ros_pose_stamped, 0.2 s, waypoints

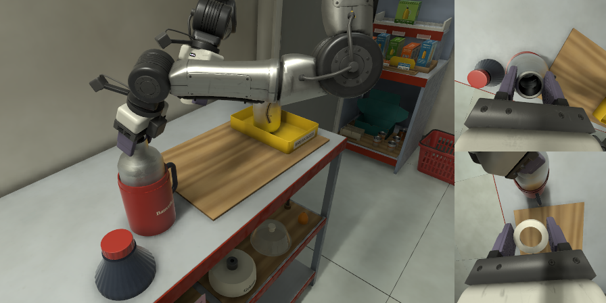R 251 78 290, 43 18 -88, 38 -93 0, 56. L 395 119 231, 28 -36 -89, -79 -61 0, 46. Base. Camera 451 732 576, -34 -77 -54, -91 42 -2
right_pose: {position: {x: 0.2505, y: 0.0782, z: 0.2903}, orientation: {x: -0.953, y: -0.186, z: -0.236, w: 0.047}}
right_gripper: {position: 0.0556}
left_pose: {position: {x: 0.3946, y: 0.1192, z: 0.2310}, orientation: {x: 0.873, y: -0.429, z: 0.209, w: 0.103}}
left_gripper: {position: 0.0457}
base: {forward: 0.0000, left: 0.0000, turn_left: 0.000}

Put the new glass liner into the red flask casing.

right_pose: {position: {x: 0.2509, y: 0.0791, z: 0.2897}, orientation: {x: -0.951, y: -0.192, z: -0.236, w: 0.047}}
right_gripper: {position: 0.0520}
left_pose: {position: {x: 0.3949, y: 0.1200, z: 0.2101}, orientation: {x: 0.874, y: -0.428, z: 0.207, w: 0.102}}
left_gripper: {position: 0.0408}
base: {forward: 0.0008, left: 0.0002, turn_left: 0.000}
